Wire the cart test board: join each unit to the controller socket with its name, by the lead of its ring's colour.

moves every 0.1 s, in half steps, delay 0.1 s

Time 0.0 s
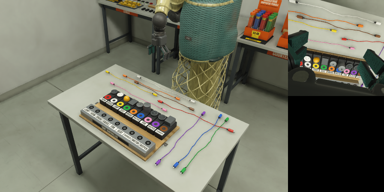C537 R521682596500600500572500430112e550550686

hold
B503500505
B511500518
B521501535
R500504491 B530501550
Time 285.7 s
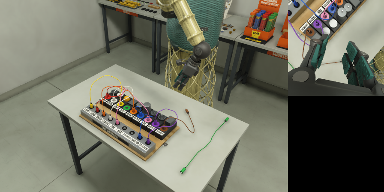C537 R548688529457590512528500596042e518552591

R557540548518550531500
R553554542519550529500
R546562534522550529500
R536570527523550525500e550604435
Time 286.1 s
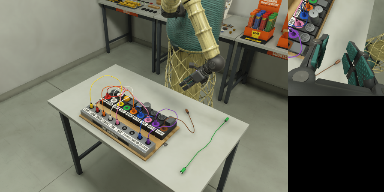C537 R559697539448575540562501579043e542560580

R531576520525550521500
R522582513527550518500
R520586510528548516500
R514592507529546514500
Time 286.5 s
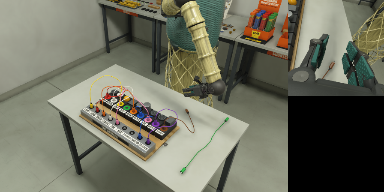C537 R565714542458556571586500551043e551584567

R509596504528544511500e485648459
R504596500525540508500e473646469
R501592498522534504500
R500580500516524503500
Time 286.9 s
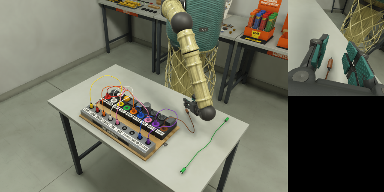C537 R568734543480537591598500521043e548615559

R500564500508514502500
R502534501
R499512502
R500500500498500499500
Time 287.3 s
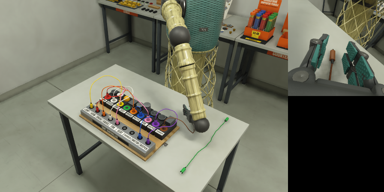C537 R568745543488531594599501512043e547633557

hold
R500498500
hold
hold
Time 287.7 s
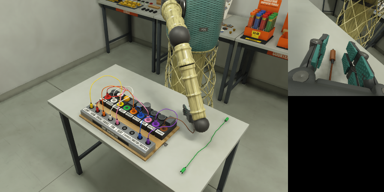C537 R568745543488531594599500512042e547633557

R498500499
hold
hold
hold
R501502503500494500500
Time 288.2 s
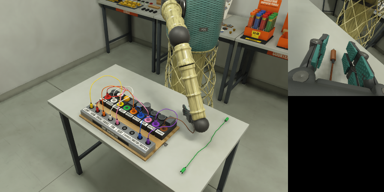C537 R567745542488531594599500512043e547633557

R503504504501484498500
R503508504503482499485
R503510504
R500512504500496500500
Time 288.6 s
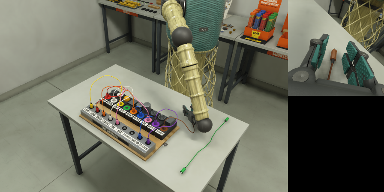C537 R568747543480530593598500522036e550634557

R498510504
R500510504
R502510505
R502510505
